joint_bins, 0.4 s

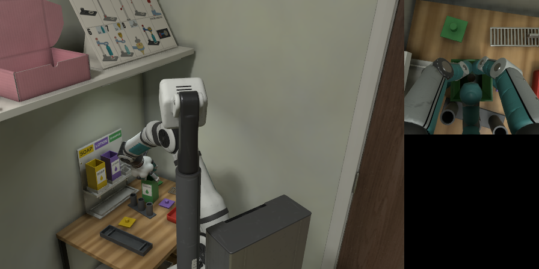R joints -4 30 96 130 -45 59, 704 -89 910, 34 -52 -79, -84 21 -50, 29, tips 0 -12 147, 12 -3 147, 21 28 147, 12 -17 93, -33 -12 147. Torso joints 568. Camera -601 530 1802, 74 -51 -43, -56 -83 2

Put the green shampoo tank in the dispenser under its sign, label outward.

128 118 123 139 118 112 24 128 128 128 128 128 128 128 128 128 128 128 128 128 128 128 128
